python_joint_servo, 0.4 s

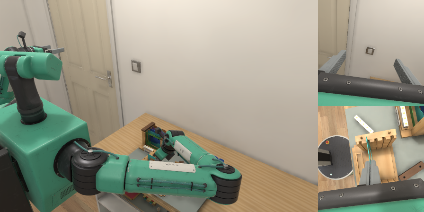R joints 81 56 -100 116 -86 52 -36, 495 -162 154, 0 48 -88, 100 0 0, 0. L joints 19 65 46 141 63 -84 -145, 420 455 626, 100 5 -7, 5 -100 5, 110. Torso joints 747. Base. Camera -220 -757 1009, 67 55 -50, 63 -78 -1
right.servo_j([1.412, 0.978, -1.740, 2.027, -1.495, 0.909, -0.623])
right.gripper.move(0.000)
left.servo_j([0.325, 1.139, 0.797, 2.461, 1.104, -1.474, -2.530])
left.gripper.move(0.110)
torso.move(0.747)
base.move(0.000, 0.000, 0.000)

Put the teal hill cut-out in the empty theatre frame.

right.servo_j([1.357, 0.965, -1.753, 1.994, -1.527, 0.864, -0.648])
left.servo_j([0.325, 1.138, 0.798, 2.461, 1.104, -1.474, -2.531])
